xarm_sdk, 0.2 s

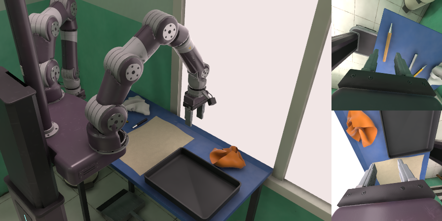R 451 -234 216, -1 0 -100, -100 1 1, 60. L 230 287 87, 0 0 -100, 99 16 0, 46. Base. Camera -444 -913 1041, 60 56 -58, 69 -72 1
right.set_servo_cartesian([450.6, -233.5, 215.8, 179.7, 0.1, -90.3])
right.set_gripper_position(543)
left.set_servo_cartesian([230.5, 286.9, 87.3, -179.8, -0.1, 99.0])
left.set_gripper_position(416)
base.move(0.0, 0.0, 0.0)

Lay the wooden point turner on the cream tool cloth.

right.set_servo_cartesian([451.1, -236.6, 214.8, 179.6, 0.1, -89.6])
left.set_servo_cartesian([229.9, 286.4, 82.1, -180.1, -0.1, 99.3])
base.move(0.0, 0.1, 0.0)
